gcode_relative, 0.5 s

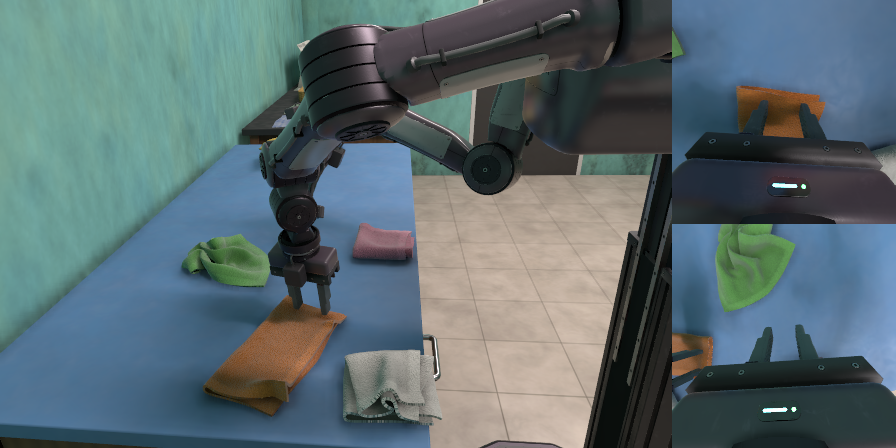R 517 -288 915, 38 -4 -93, -12 -99 -1, 32. L 476 -35 789, -5 -16 -99, -96 28 0, 45. Base. Camera 324 715 1285, 12 -91 -41, -99 -12 -4

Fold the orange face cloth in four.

T2 G91 G1 X0.5 Y-0.3 Z-12.0 A0.1 B0.1 C0.0 S42.8
